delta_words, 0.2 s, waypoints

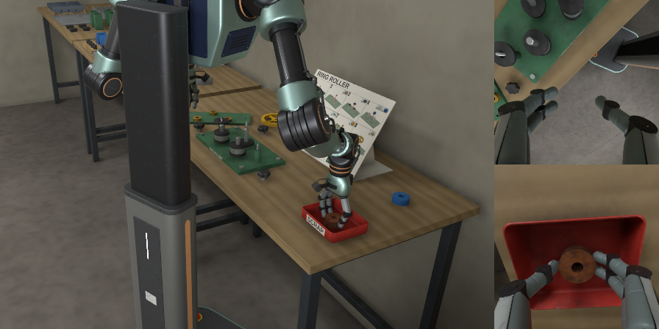R 275 802 1273, 0 100 0, -46 0 89, 49, tips 0 -34 145, 12 32 147, -12 32 147. L -194 646 1732, 0 100 0, -32 0 -95, 55, tips 0 37 145, 12 -35 147, -12 -36 147. Base. Camera 1687, 1 45 89, 100 -3 0

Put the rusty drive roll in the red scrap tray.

R down 1 near 1 tipaway 0 open 6t500497500i500504500m500504500 L right 1 open 1t500501500i500499500m500500500 B500500500
